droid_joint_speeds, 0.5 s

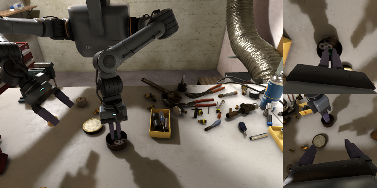R joints 112 38 -116 96 -32 28 -98, 570 -60 131, 12 66 -74, 99 -17 0, 94. L joints 108 18 -118 78 -68 15 -15, 598 133 41, 12 0 -99, 24 -97 3, 12. Torso joints 683. Base. Camera 1095 251 555, -83 -2 -55, -1 100 -2

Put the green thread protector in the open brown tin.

[0.00, 0.00, 0.00, 0.00, 0.00, 0.00, 0.00, 0.01, -0.06, -0.01, -0.01, -0.02, 0.04, -0.04, 0.01, 0.75, 0.000, 0.000, 0.000, 0.000]
